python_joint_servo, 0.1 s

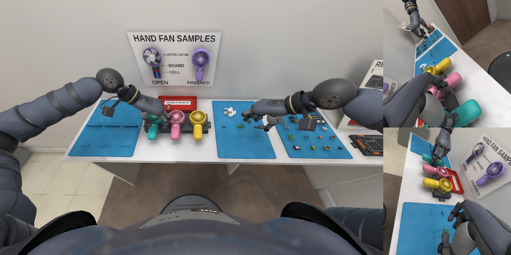R joints 96 85 -96 131 94 -52 -7, 400 -249 125, 0 0 -100, 61 79 0, 15, tips 18 26 106, 17 68 108, 6 43 74, -10 40 66, -21 39 60. L joints 71 52 -72 110 103 -67 -42, 448 130 90, 0 0 -100, 6 100 0, 49, tips 16 -14 124, 23 -78 125, 7 -79 125, -10 -41 63, -21 -39 56. Torso joints 621. Base. Head -2 55. Camera 122 -2 522, 57 -2 -82, -4 -100 0
right.servo_j([1.668, 1.482, -1.679, 2.290, 1.649, -0.914, -0.128])
right.gripper.move(0.015)
right.move_thumb(0.018, 0.026, 0.106)
right.move_index(0.017, 0.068, 0.108)
right.move_middle(0.006, 0.043, 0.074)
right.move_ring(-0.010, 0.040, 0.066)
right.move_little(-0.021, 0.039, 0.060)
left.servo_j([1.239, 0.913, -1.264, 1.918, 1.806, -1.176, -0.726])
left.gripper.move(0.049)
left.move_thumb(0.016, -0.014, 0.124)
left.move_index(0.023, -0.078, 0.125)
left.move_middle(0.007, -0.079, 0.125)
left.move_ring(-0.010, -0.041, 0.063)
left.move_little(-0.021, -0.039, 0.056)
torso.move(0.621)
base.move(0.000, 0.000, 0.000)
head.move(-0.035, 0.960)

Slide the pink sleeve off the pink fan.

right.servo_j([1.667, 1.481, -1.681, 2.290, 1.648, -0.912, -0.128])
right.move_thumb(0.018, 0.027, 0.105)
right.move_index(0.017, 0.068, 0.107)
right.move_ring(-0.010, 0.040, 0.065)
left.servo_j([1.252, 0.831, -1.297, 1.978, 1.724, -1.136, -0.577])
left.gripper.move(0.048)
left.move_thumb(0.016, -0.015, 0.124)
left.move_middle(0.007, -0.078, 0.125)
left.move_ring(-0.010, -0.041, 0.065)
left.move_little(-0.022, -0.039, 0.058)
head.move(-0.033, 0.958)
